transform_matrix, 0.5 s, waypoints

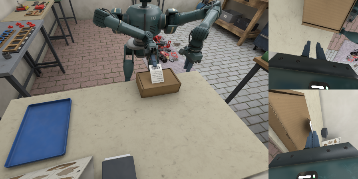R 500 45 146, 89 18 -42, 41 9 91, 0. L 527 237 142, 0 1 -100, -98 -20 0, 20. Base. Camera 1142 -86 618, -68 1 -73, 1 100 1
right matrix: -0.204 0.413 0.888 0.500 0.979 0.087 0.185 0.045 -0.001 0.907 -0.422 0.146; gripper: 0.000
left matrix: 0.203 -0.979 -0.002 0.527 -0.979 -0.203 0.007 0.237 -0.007 0.000 -1.000 0.142; gripper: 0.020
base: 0.000 0.000 0.000

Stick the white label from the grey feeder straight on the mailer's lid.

right matrix: -0.205 0.413 0.887 0.494 0.979 0.086 0.186 0.044 0.000 0.907 -0.422 0.106
left matrix: 0.202 -0.979 -0.002 0.550 -0.979 -0.202 0.008 0.142 -0.008 0.000 -1.000 0.135
